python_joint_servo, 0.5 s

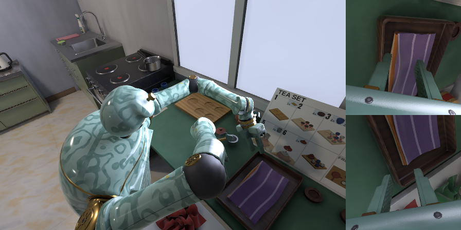R joints 139 -6 -113 100 -113 107 -154, 484 -3 874, 32 -41 -85, 51 -68 52, 35. L joints 114 41 -93 93 113 -68 109, 652 125 874, 31 -42 -85, 52 -67 53, 37. Torso joints 152. Base. Camera 392 -385 1519, -13 76 -64, 99 7 -12
right.servo_j([2.431, -0.111, -1.969, 1.749, -1.966, 1.872, -2.688])
right.gripper.move(0.035)
left.servo_j([1.984, 0.713, -1.625, 1.630, 1.978, -1.192, 1.896])
left.gripper.move(0.037)
torso.move(0.152)
base.move(0.000, 0.000, 0.000)

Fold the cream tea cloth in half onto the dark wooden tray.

right.servo_j([2.362, -0.112, -1.838, 1.671, -1.856, 1.903, -2.527])
right.gripper.move(0.040)
left.servo_j([2.038, 0.599, -1.638, 1.478, 2.223, -1.476, 1.730])
left.gripper.move(0.041)
